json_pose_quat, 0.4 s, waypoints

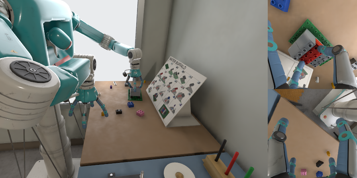R 272 -201 111, 0 1 -100, 0 100 1, 126, tips 0 -73 123, 72 0 123, 0 72 123, -72 0 123. L 487 183 73, 6 -1 -100, -100 3 -6, 48, tips 0 25 122, 97 0 107, 0 -37 126, -97 0 107. Base. Camera 410 -724 478, 7 90 -42, 100 -5 6
{"right": {"position": [0.272, -0.201, 0.111], "rotation": [0.000, 0.000, 1.000, 0.005], "gripper": 0.126, "thumb": [0.000, -0.073, 0.123], "index": [0.072, 0.000, 0.123], "middle": [0.000, 0.072, 0.123], "ring": [-0.072, 0.000, 0.123]}, "left": {"position": [0.487, 0.183, 0.073], "rotation": [0.019, -0.698, 0.716, -0.022], "gripper": 0.048, "thumb": [0.000, 0.025, 0.122], "index": [0.097, 0.000, 0.107], "middle": [0.000, -0.037, 0.126], "ring": [-0.097, 0.000, 0.107]}, "base": [0.000, 0.000, 0.000]}

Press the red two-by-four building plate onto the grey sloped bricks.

{"left": {"position": [0.487, 0.184, 0.060], "rotation": [0.013, -0.698, 0.716, -0.018], "gripper": 0.033, "thumb": [0.000, 0.017, 0.119], "index": [0.097, 0.000, 0.108], "middle": [0.000, -0.026, 0.124], "ring": [-0.097, 0.000, 0.108]}}
